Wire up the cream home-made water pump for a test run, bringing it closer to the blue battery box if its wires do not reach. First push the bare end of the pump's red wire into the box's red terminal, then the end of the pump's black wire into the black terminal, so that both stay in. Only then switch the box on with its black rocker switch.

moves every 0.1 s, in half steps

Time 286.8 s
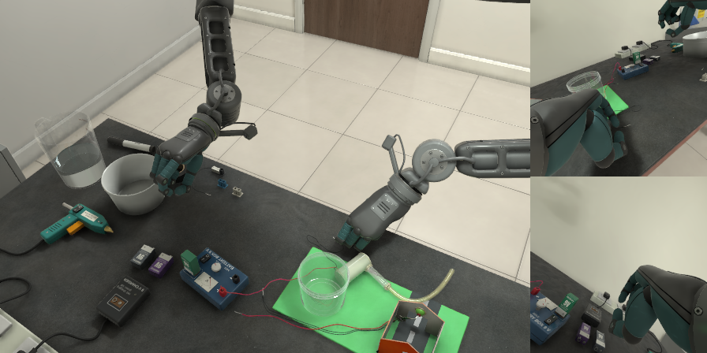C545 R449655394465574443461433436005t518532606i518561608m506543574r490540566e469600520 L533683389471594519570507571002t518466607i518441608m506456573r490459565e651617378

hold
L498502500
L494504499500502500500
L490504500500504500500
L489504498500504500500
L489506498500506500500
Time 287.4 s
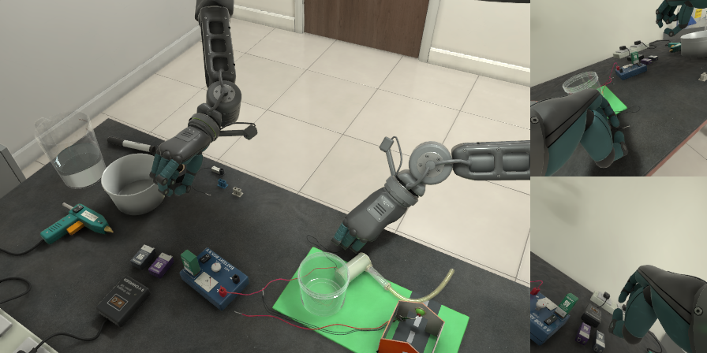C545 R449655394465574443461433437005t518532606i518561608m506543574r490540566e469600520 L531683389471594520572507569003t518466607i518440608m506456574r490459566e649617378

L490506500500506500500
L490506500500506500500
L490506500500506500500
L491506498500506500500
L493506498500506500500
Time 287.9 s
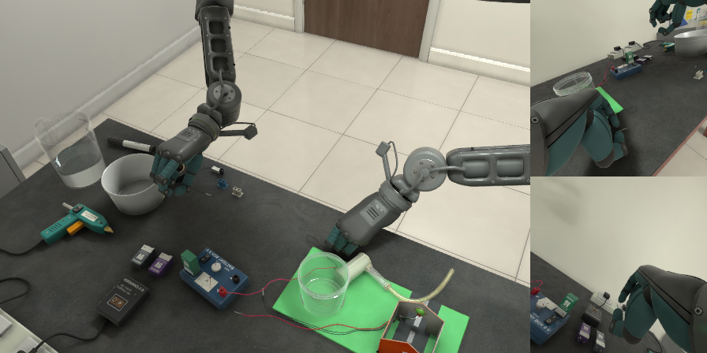C545 R449655394465574443461433437005t518532606i518561608m506543574r490540566e469600520 L528685389473594522576507565003t518466607i518440608m506456574r490459566e646617376

L494504499500506500500
L494504501500506500500
L496504501
L498504500
L500504500
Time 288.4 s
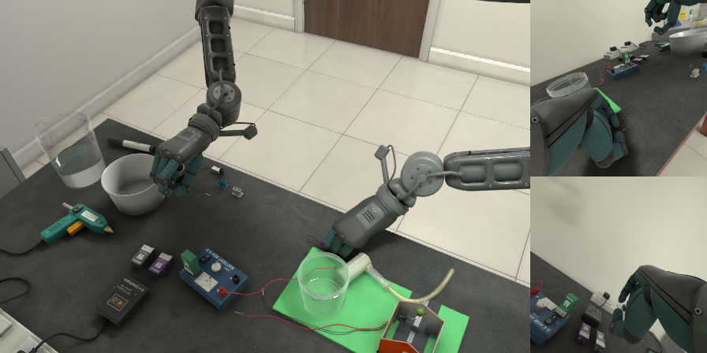C545 R449655394465574443461433437005t518532606i518561608m506543574r490540566e469600520 L527686389473594523578507562003t518466607i518440608m506456574r490459566e645616375

L500506500
L500506500
L500500500t500499500
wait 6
L502502500
hold
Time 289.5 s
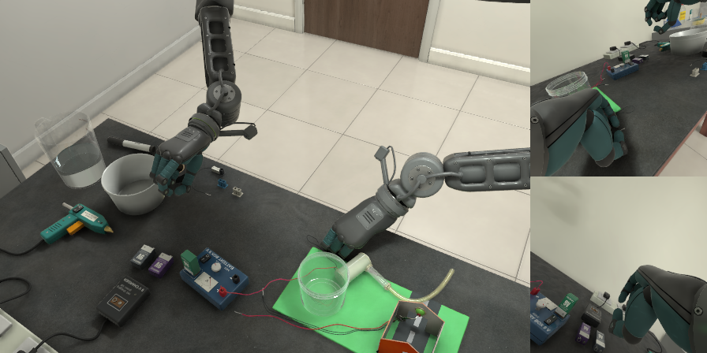C545 R449655394465574443461433437005t518532606i518561608m506543574r490540566e469600520 L527687389473594523578507562001t518465606i518440608m506456574r490459566e645617376

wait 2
Lt499501500
hold
L502498500
L504494499
L504498499
L502504500
hold
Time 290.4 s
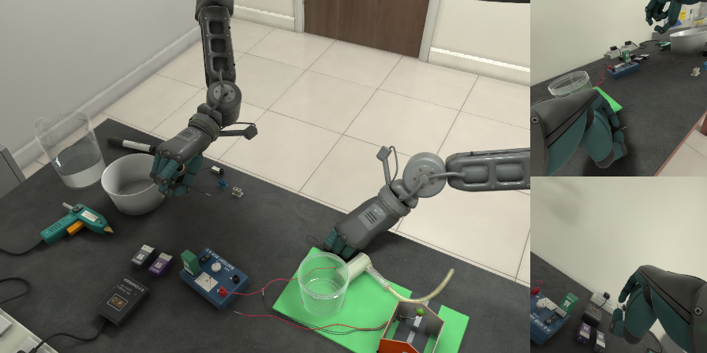C545 R449655394465574443461433437005t518532606i518561608m506543574r490540566e469600520 L528687389473594522578507562002t517465606i518440608m506456574r490459566e646616376

hold
L498502500t500496500i500505500
L498504500
hold
Lt500498501i500505500
hold
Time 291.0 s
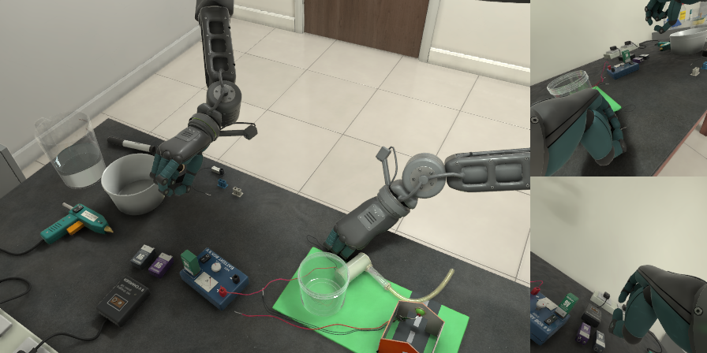C545 R449655394465574443461433437005t518532606i518561608m506543574r490540566e469600520 L528687389473594523578507562000t517461606i519445608m506456574r490459566e645617376

Lt500499501
Lt500497500i500502499
Lt500496500i500501499
hold
Lt500499499i501504498m500500499
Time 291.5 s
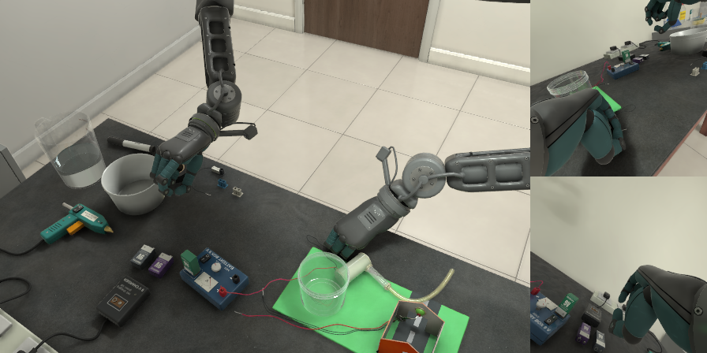C545 R449655394465574443461433437005t518532606i518561608m506543574r490540566e469600520 L528687389473594523578507562000t518459606i519447609m506456574r490459566e645617376

Lt501496497i502507496m500500497r500500498
Lt501492494i502511492r500500497
Lt501488492i502513490m500500497
L500498502t501489494i501512492m500500497r500500497
L499492502t500495498i500508495m500500497r500500497
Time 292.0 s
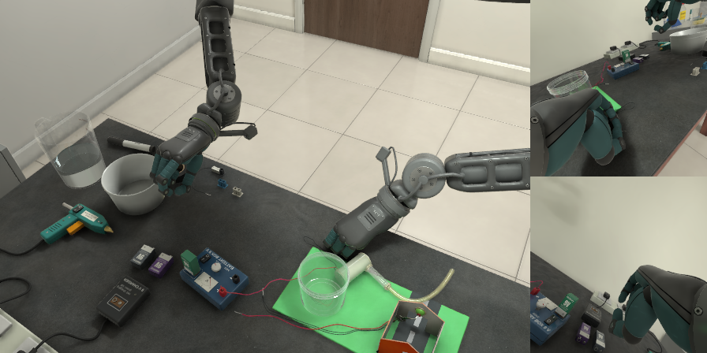C545 R449655394465574443461433437005t518532606i518561608m506543574r490540566e469600520 L528687389473594523578507562000t518459604i520448608m506456570r490459563e645617376

L498486500t501496498i501506496m500500497
L498482500i500506496m500500497r500500497
L500480500m500500497
L500482500t501495498m500500497r500499497
L500488498t501496499m500500497
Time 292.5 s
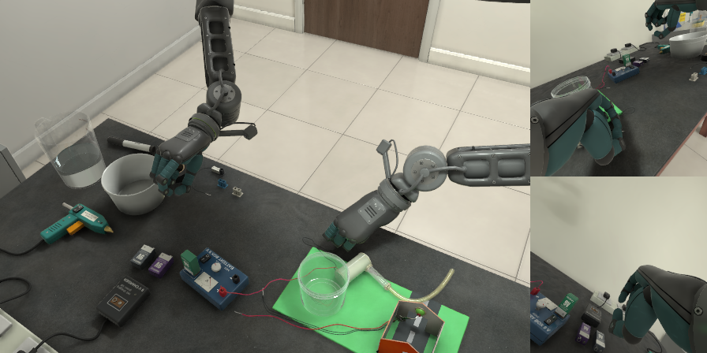C545 R449655394465574443461433437005t518532606i518561608m506543574r490540566e469600520 L528683389473594523578507562000t517459605i521449608m506456565r490459558e646616375

Lm500499498
Lt501495498i500506496r500499499
Lm500499499
Lr500499499
L500502500500498498500
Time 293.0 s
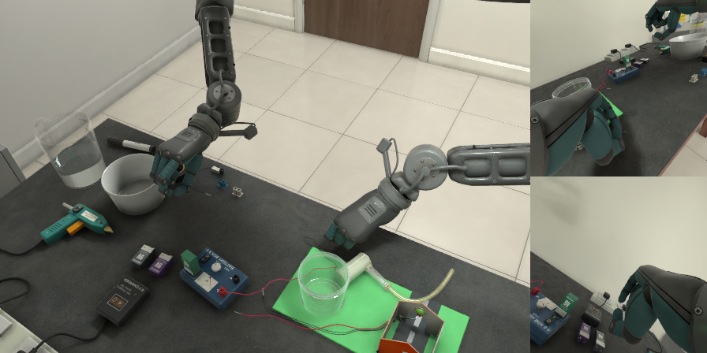C545 R449655394465574443461433436005t518532606i518561608m506543574r490540566e469600520 L527682389473594523578507562000t517459605i520449608m506455563r490458556e646615374

L500504500501496496500
L498508500501494496500
L498510500501492494500
L499512502500490492500
L498512500502490491500
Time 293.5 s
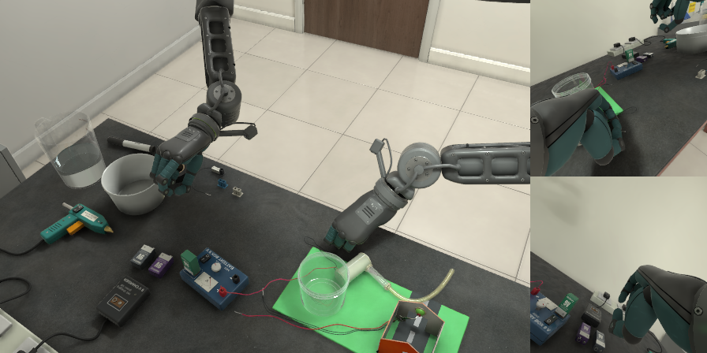C545 R449655394465574443461433437005t518532606i518561608m506543574r490540566e469600520 L527684389477595521574503567000t517459605i519449608m506455563r490457556e644617376

L498510500501492494500
L498506500499494496500
L500504500
hold
hold
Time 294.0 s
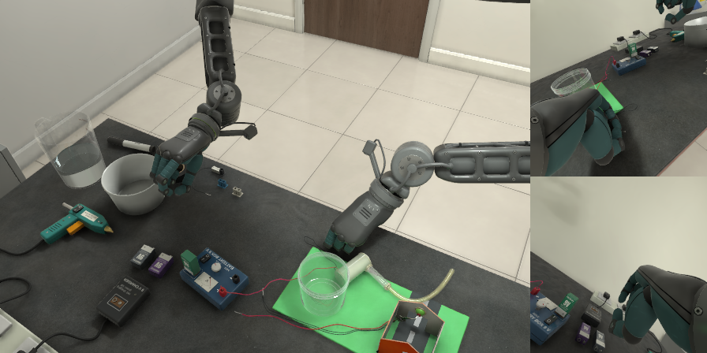C545 R449655394465574443461433437005t518532606i518561608m506543574r490540566e469600520 L527686389479596521571500570000t517459605i519449608m506455563r490457556e642618377

L500500500t501497499i500503497m500501503r500501502
Lt501500500i500500499m500501507r500501505
Lt501508501i499492500m500500506r500503506
Lt501507502i499492500m500500504r500502506
Lt500505501m500499503r500501505
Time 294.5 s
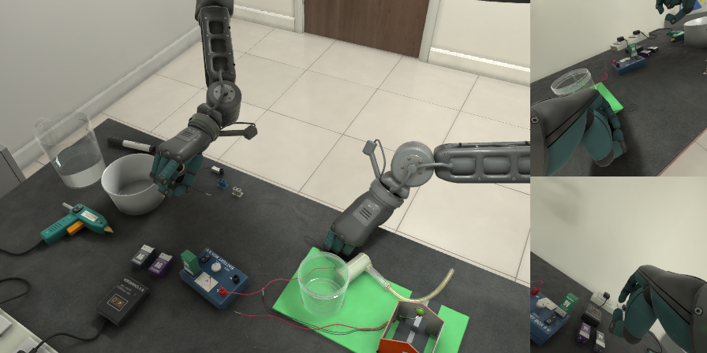C545 R449655394465574443461433437005t518532606i518561608m506543574r490540566e469600520 L527686389479596521571500570000t517464606i518443608m506456569r490460562e642618377

Lm500500502
Lt500501500m500500502
Lm500500502r500500501
hold
Lm500500502
hold
L500500500502502500500t500499500i500501500m500501501
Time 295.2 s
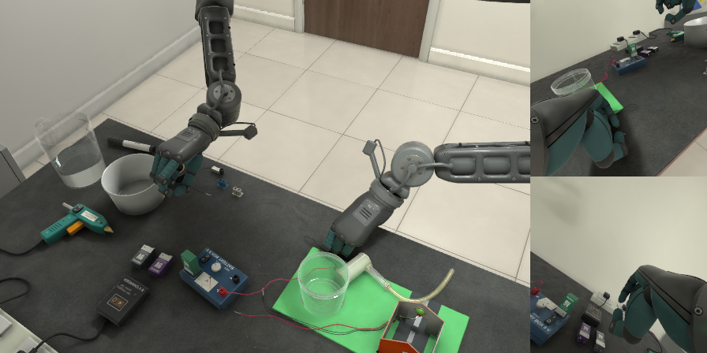C545 R449655394465574443461433437005t518532606i518561608m506543574r490540566e469600520 L527686389479596521571500570004t517466606i518440608m507456573r490460566e642618377

L500498500502508500500
L501498498500516500500
L501496498500528500500e497472464
L501494496500538500500
L501492496500546500500
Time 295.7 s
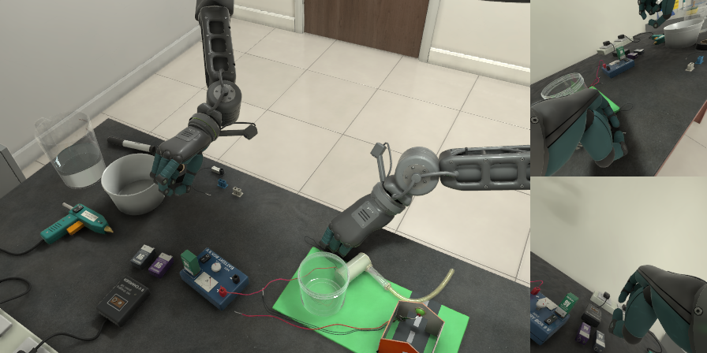C545 R449655394465574443461433436005t518532606i518561608m506543574r490540566e469600520 L528686389483596524582500558002t518466606i518441608m507457574r490460566e641613370

L503494497500548500500
L505496495500546500500
L507496494500542500500
L505498495500534500500
L503500497501522498500
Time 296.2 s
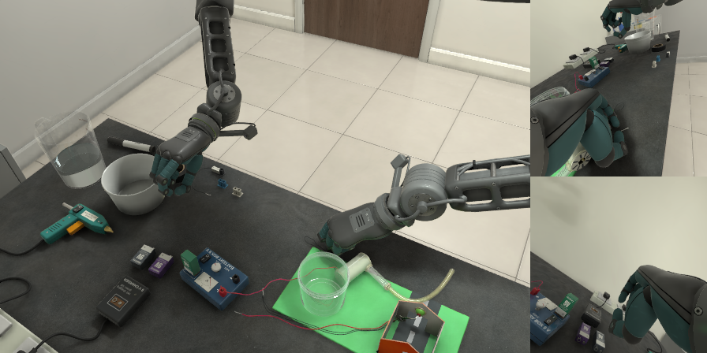C545 R449655394465574443461433437005t518532606i518561608m506543574r490540566e469600520 L529684388494596528598500518002t518465606i518441608m507457574r490460566e635599357

L502500500501510498500
hold
hold
hold
hold
L497502503500498502500
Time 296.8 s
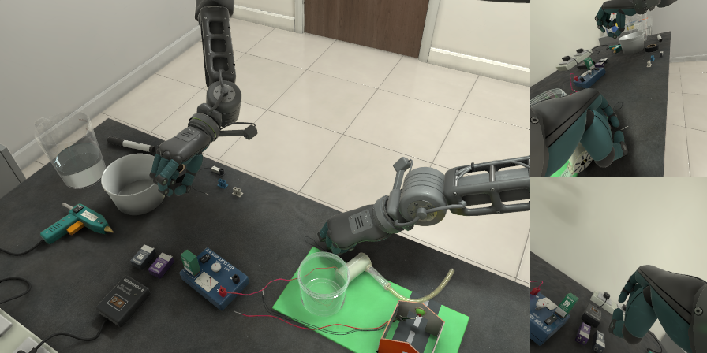C545 R449655394465574443461433437005t518532606i518561608m506543574r490540566e469600520 L530684388497596529599500513002t518465606i518441608m507457574r490460566e634597355

L495504505500496502500
L495506505500494500500
L497506503500494500500
L499506502500494500500
L499506502
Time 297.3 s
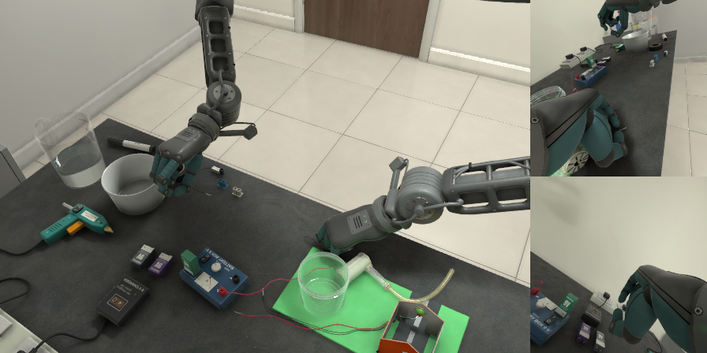C545 R449655394465574443461433437005t518532606i518561608m506543574r490540566e469600520 L529686389495596529598500518002t518465606i518441608m507457574r490460566e634600358

L499506502
L498506500
L500506498
hold
L502504500
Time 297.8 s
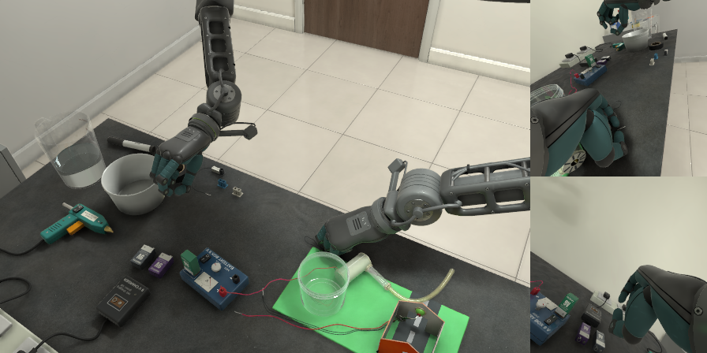C545 R449655394465574443461433437005t518532606i518561608m506543574r490540566e469600520 L529687389495596529598500518002t518465606i518441608m507457574r490460566e634601358

L500506500
L500500500
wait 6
L500502500
hold
hold
Lt500496500i501505500
hold
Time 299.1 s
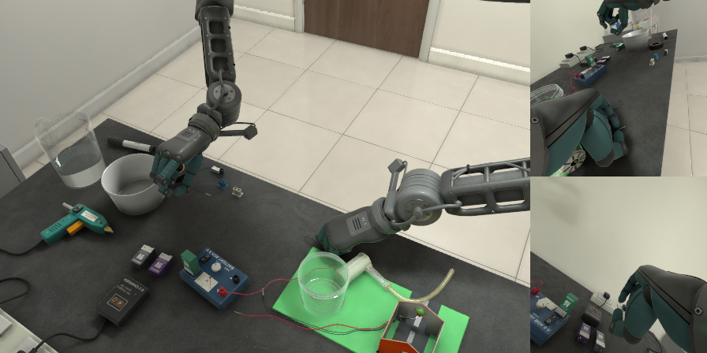C545 R449655394465574443461433437005t518532606i518561608m506543574r490540566e469600520 L528687389495596529598500518001t518465606i518442608m507457574r490460566e634601359

L500504500i501505500
Lt500498500i500505500
hold
Lt500497500
hold
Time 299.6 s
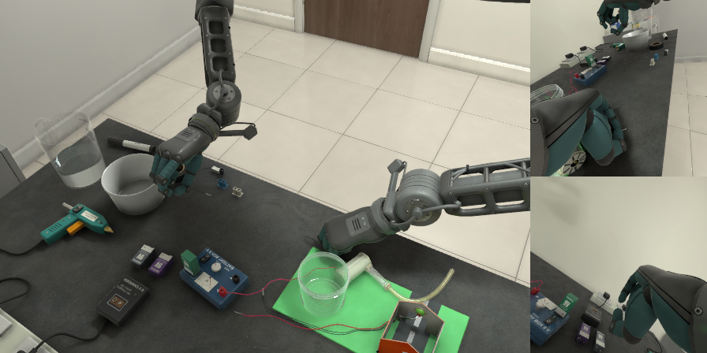C545 R449655394465574443461433437005t518532606i518561608m506543574r490540566e469600520 L528687389494596529598500518000t518461606i519448608m507457574r490460566e634601359

Lt499496500
Lt500500499i501502499
Lt500497498i501505497m500500499r500500499
Lt501494496i502508495m500500497r500500497
L502502501t501493496
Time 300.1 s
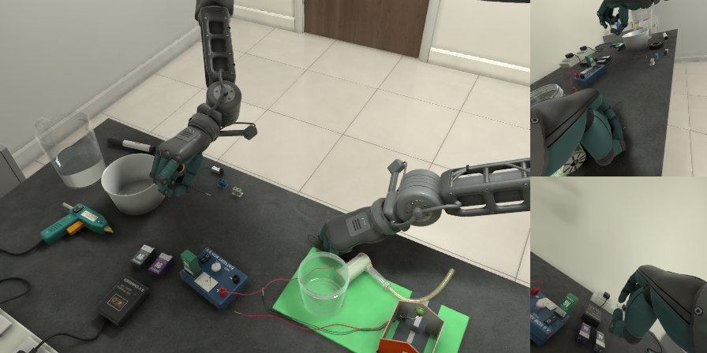C545 R449655394465574443461433437005t518532606i518561608m506543574r490540566e469600520 L528687389494596529598500518000t518460606i519449607m507457572r490460564e634601359

Lm500500497r500500497
Lm500500497r500500497
Lm500500497
Lm500500497r500500497
Lm500500497r500499497
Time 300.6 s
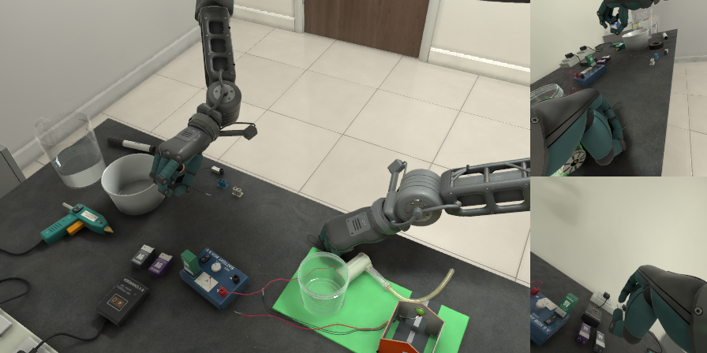C545 R449655394465574443461433437005t518532606i518561608m506543574r490540566e469600520 L528687389495596529598500518000t518460606i519450607m507457567r490460560e634601359

Lt501496498i501505498m500500497
Li501504498m500499498r500498499
Lt500497498m500499500r500499501
Lm500500502
L500500502r500500502
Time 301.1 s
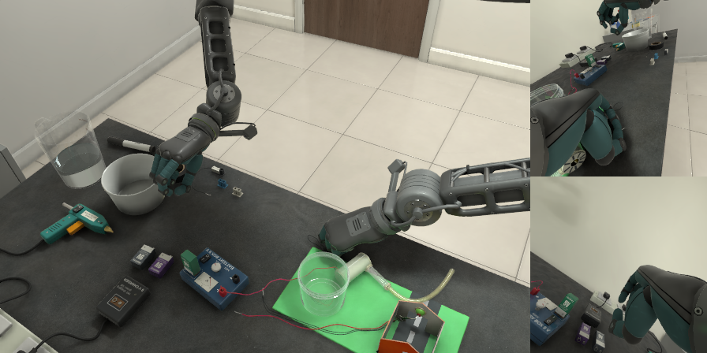C545 R449655394465574443461433437005t518532606i518561608m506543574r490540566e469600520 L528687389495596529598500518000t518460606i520450607m507456566r490458559e634601358

L500496500
L500490500m500500501
L500484498
L500482498i500503498m500500499r500500499
L498480500
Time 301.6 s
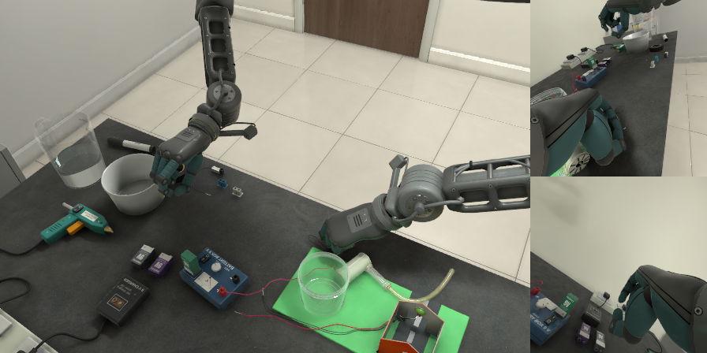C545 R449655394465574443461433437005t518532606i518561608m506543574r490540566e469600520 L529684388495596529598500518000t518460606i520450607m507456567r490458560e635600358

L499484502r500500498
Lt500497499
Lm500499499
hold
hold
L493496498492502502500
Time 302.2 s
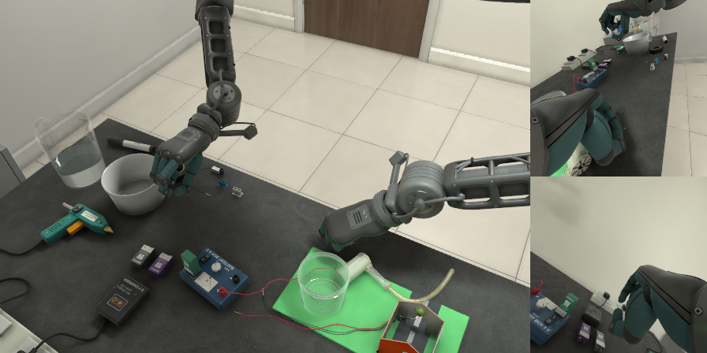C545 R449655394465574443461433437005t518532606i518561608m506543574r490540566e469600520 L528683388495596528598500518000t518460606i519450607m507455565r490458558e635600357

L484490494482506502500
L473480490470514505500
L462474487459518508500
L455472484451522510500
L451474483449522510500
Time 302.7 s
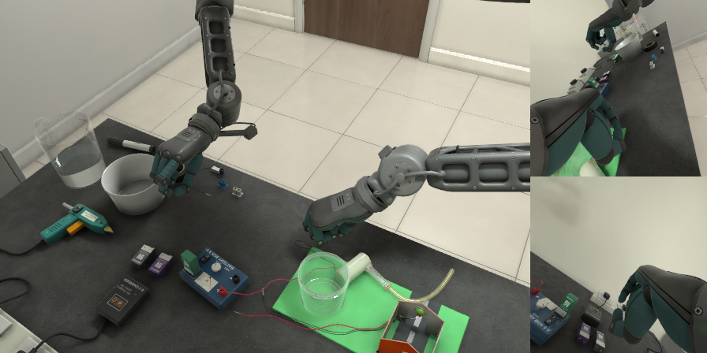C545 R449655394465574443461433437005t518532606i518561608m506543574r490540566e469600520 L519677384489599496599511501000t517460606i519450607m507455565r490458558e631601358

L446474480449522510500e459500502
L445476478449522510500e457498502
L445478476447524511500
L445482476447524511500t501496498
L443484477449522510500
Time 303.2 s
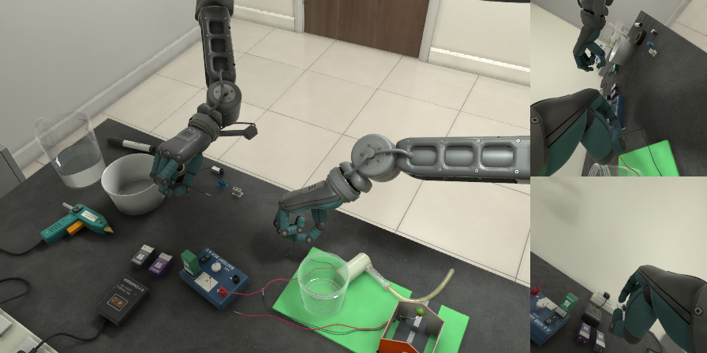C545 R449655394465574443461433437005t518532606i518561608m506543574r490540566e469600520 L503671376474585454595515473000t518460606i519450607m507455565r490458558e620601360

L443488475449522510500
L444492474449524510500
L446496474449524510500e463504515
L449500475449524510500e463508519
L449504475449522510500e465514525
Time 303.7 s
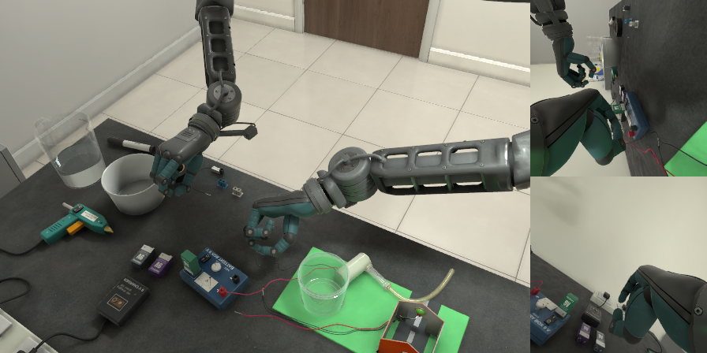C545 R449655394465574443461433437005t518532606i518561608m506543574r490540566e469600520 L489668369456556430586506450000t518460606i519450607m507455565r490458558e609603364

L451510475451522510500e466518531
L453514476455520509500e467518533
L464512480465516506500
L474510486477510506500
L488506493488506503500
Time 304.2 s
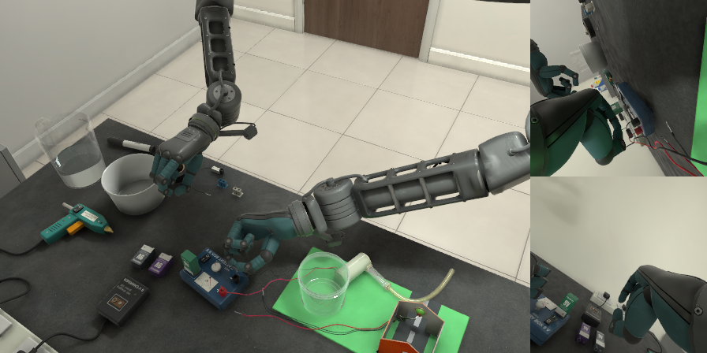C545 R449655394465574443461433437005t518532606i518561608m506543574r490540566e469600520 L477670363440524423577491437000t518460606i519450607m507455565r490458558e601607372

hold
hold
hold
L497504497
L495508497m500501501r500500501
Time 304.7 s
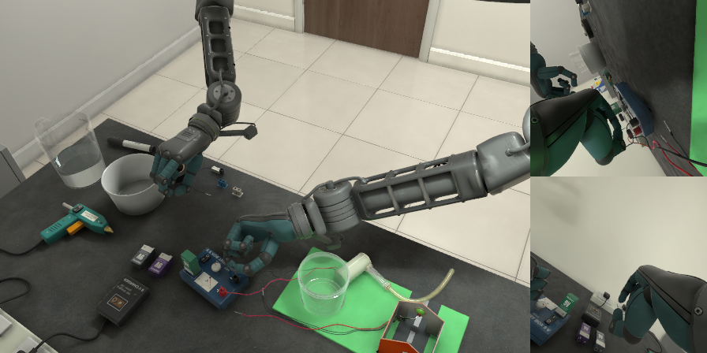C545 R449655394465574443461433437005t518532606i518561608m506543574r490540566e469600520 L476671362440524424577491437000t518460606i519450607m507455565r490458558e600607372

L498512499
L500512500m500501502r500500502
L500512500
L500512500
hold
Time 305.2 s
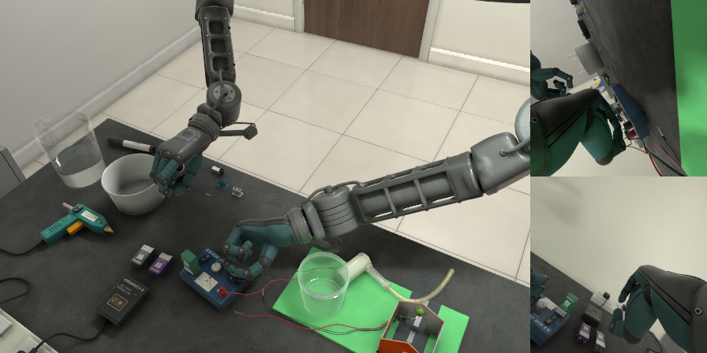C545 R449655394465574443461433437005t518532606i518561608m506543574r490540566e469600520 L476674362440524424577491437000t518460606i519450607m507456567r490458560e599608374

hold
hold
L502504501
L503508503
L505510503
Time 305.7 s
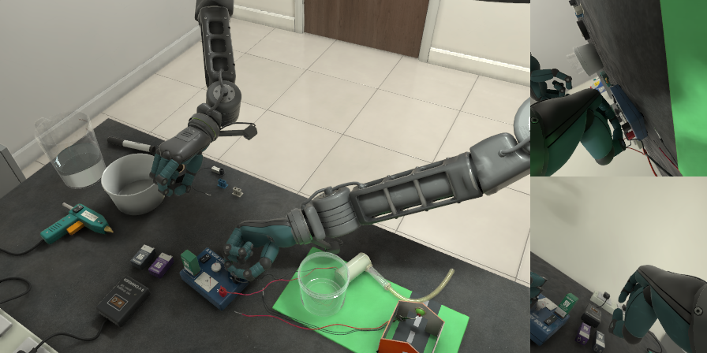C545 R449655394465574443461433437005t518532606i518561608m506543574r490540566e469600520 L476674363440523424577491437000t518460606i519450608m507456567r490458560e599609375

Li501504498
L504506501t501495497i501505497
hold
Lt501494497i501506496
Lt501493497i502507496
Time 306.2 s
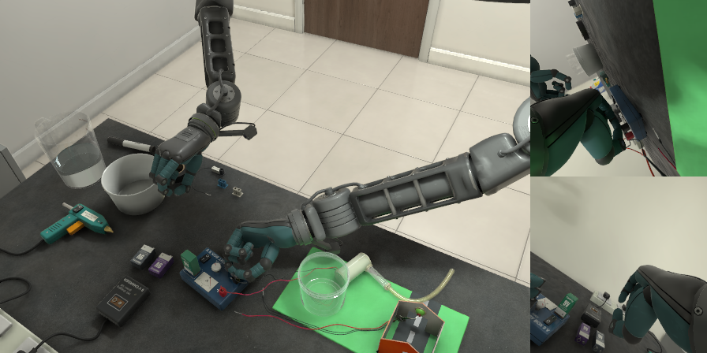C545 R449655394465574443461433437005t518532606i518561608m506543574r490540566e469600520 L476675363440523424577491437000t518460606i519450608m507456567r490458560e599609375

Lt501495497i501503497m499500501r500501501
L502502501t500499499i500500499m500500502r500501502
L502498501t500502500i500497500
L500492500t500504500i499495500
L497486497t500506500i499493500
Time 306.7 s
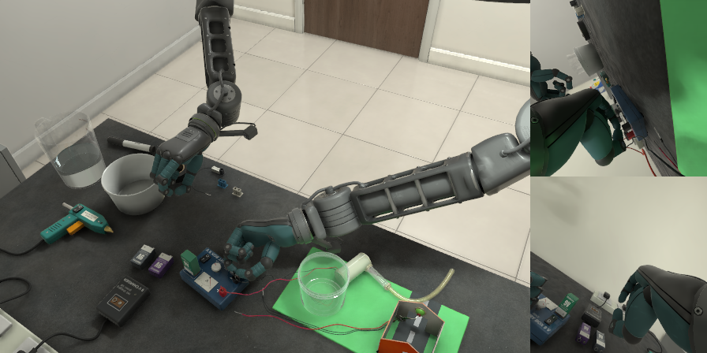C545 R449655394465574443461433436005t518532606i518561608m506543574r490540566e469600520 L477674363440524424577491437000t518462606i519445608m507456569r490459562e599609375

L496482493t500503500m500500502r500500502
L498482492r500500503
L499490496m499501503
Lm499500502r500501502
Lm499500502
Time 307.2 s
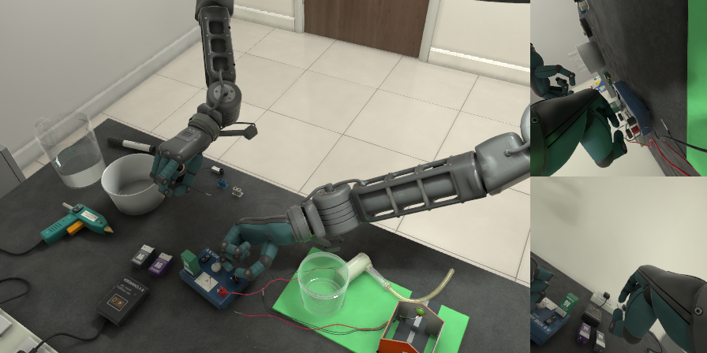C545 R449655394465574443461433436005t518532606i518561608m506543574r490540566e469600520 L476671361440524424577491437000t517464606i518441608m506457573r490460565e600608373

Lm500499502
Lt500496500i501505500
hold
Li500505500
Lt500497501i500505500
Lt500498500i500505499
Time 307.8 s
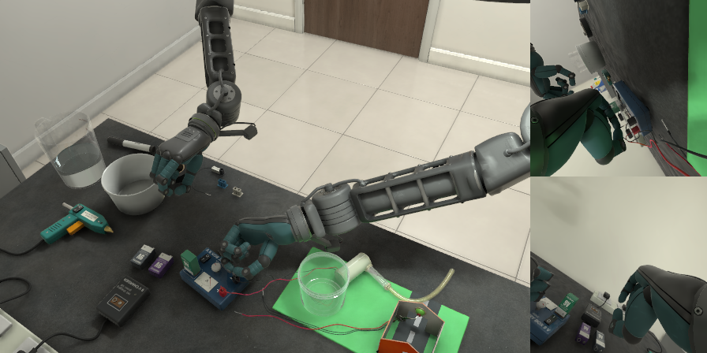C545 R449655394465574443461433436005t518532606i518561608m506543574r490540566e469600520 L476671361440524424577491437000t518460606i519447608m506456574r490460566e600608373

Lt500497500i501505499
Lt500495499i501505498
hold
Lt500499499i500501499
Lt501493495i501508495m500500499r500500499
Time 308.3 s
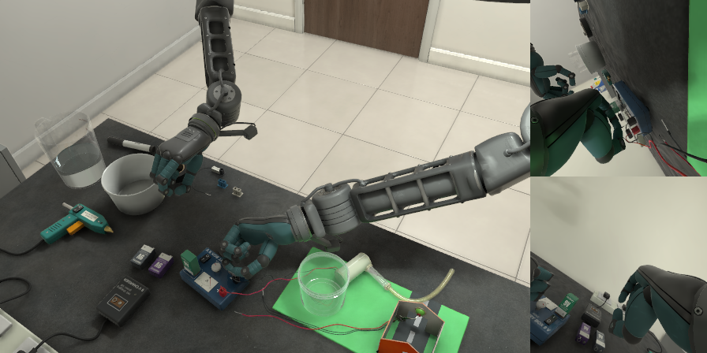C545 R449655394465574443461433437005t518532606i518561608m506543574r490540566e469600520 L476671362440524424577491437000t517459607i519448609m506456574r490460566e600608373

Lt502486490i503513490m500500497r500500497
Lt503482488i503516488
Lt503487492i500511492m500500497r500500497
L500504500t503492495i501508495m500500497r500500497
L500506500m500500497
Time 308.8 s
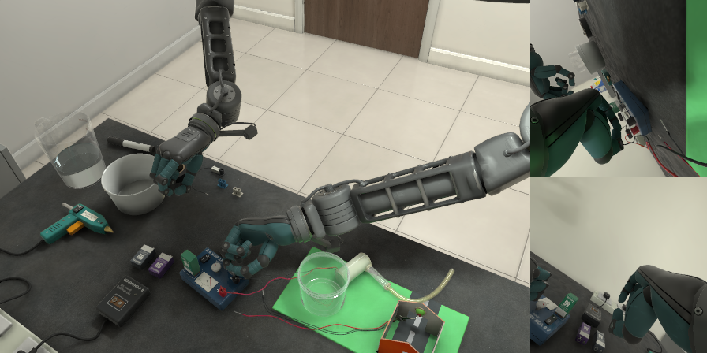C545 R449655394465574443461433437005t518532606i518561608m506543574r490540566e469600520 L476671361440524424577491437000t515458606i519450608m506456570r490460561e600608373

L500508502t504492496i502507495m500500497r500500497
L502510501t503494497i501505497m500500497r500499497
L503510503t503496498i501504498m500500497r500499498
L503510505m500500499r500498500
Lm500500501r500499502
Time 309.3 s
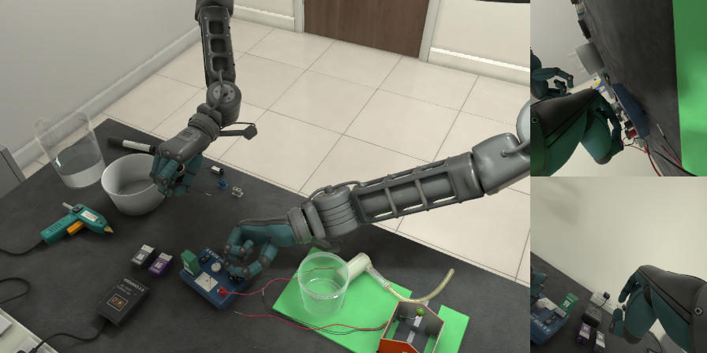C545 R449655394465574443461433437005t518532606i518561608m506543574r490540566e469600520 L476673362440524424577491437000t515459606i520450608m506456566r490458558e599609374

L504506501m500500502
Lm500500502r500501502
Lm500500502r500501502
hold
L502498500t503498498i500500498m500500502r500500502
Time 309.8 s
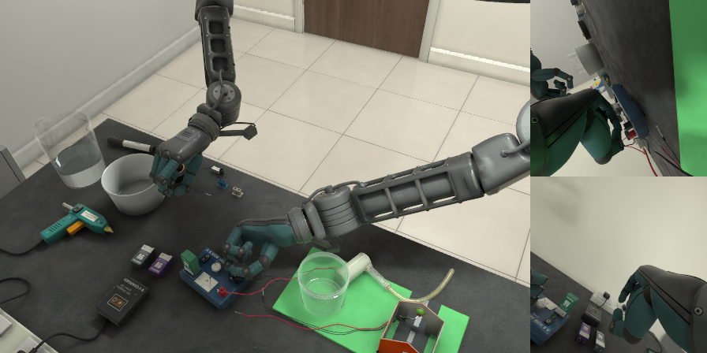C545 R449655394465574443461433437005t518532606i518561608m506543574r490540566e469600520 L476673362440524424577491437000t515459606i520450608m506456569r490459561e599609375

L501494498t502504500i499494500m500500504r500500503
L501494498t502508500i499489500m500500505r500501504
L502494500t502509501i498489501m500500502
Li499494501m500500502
Lt500502500
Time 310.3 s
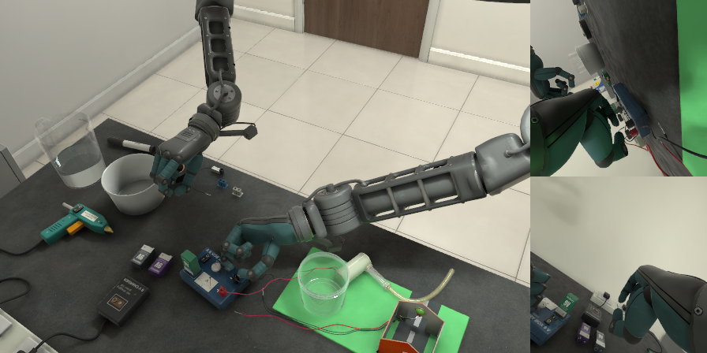C545 R449655394465574443461433437005t518532606i518561608m506543574r490540566e469600520 L477672362440524424577491437005t517467606i518439608m507456573r490460566e600609374

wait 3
L498500499t500495500i500506499
L497498497
L497498497
Li500505500
L500502500i500504500
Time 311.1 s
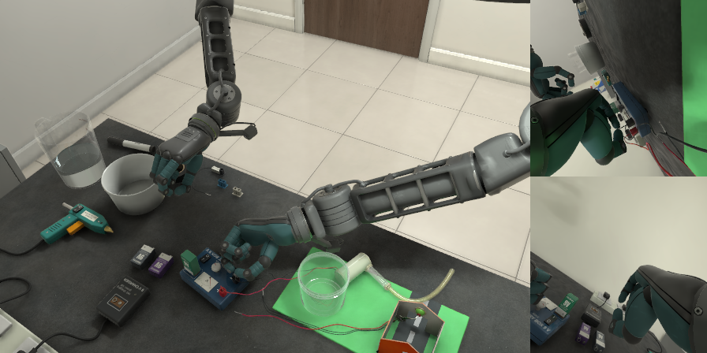C545 R449655394465574443461433437005t518532606i518561608m506543574r490540566e469600520 L476672362440524424577491437000t517462606i519445608m507456574r490460566e600608374

L500506500t500499500i500504500
L500510500t500497500i500505499
L500510502t500496500i500504499
L500510500t500496500i500499500
L501510498t501498498i501503498
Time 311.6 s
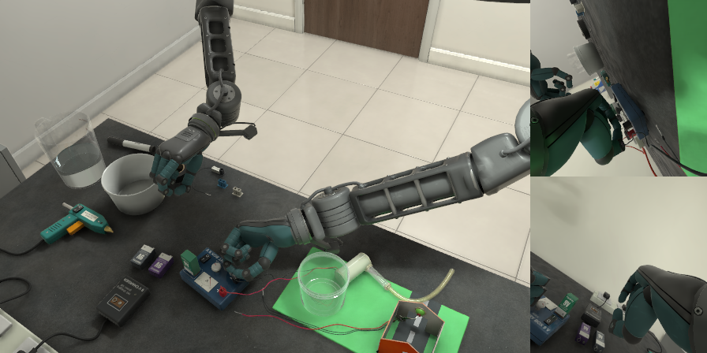C545 R449655394465574443461433437005t518532606i518561608m506543574r490540566e469600520 L476674362440524424577491437000t516460607i519448608m507456574r490460566e599609375

Lt502496497i501505497m500500498r500499499
L500504500m500500497r500499498
Lt502496498
Lr500500498
Li501504498m500500499
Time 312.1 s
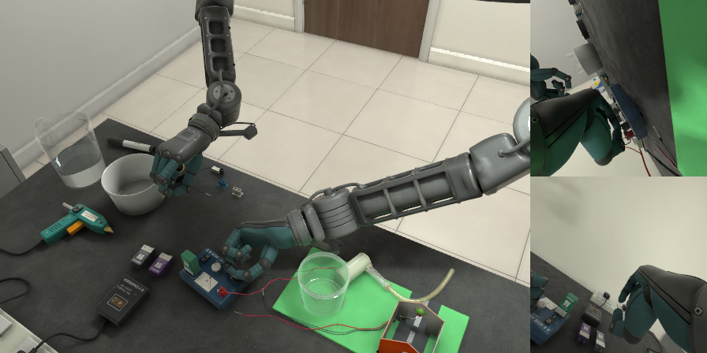C545 R449655394465574443461433437005t518532606i518561608m506543574r490540566e469600520 L476674362440524424577491437000t516461606i519449607m507456572r490459564e599609375

L502502500
L504502499
L506504501
hold
L504504501
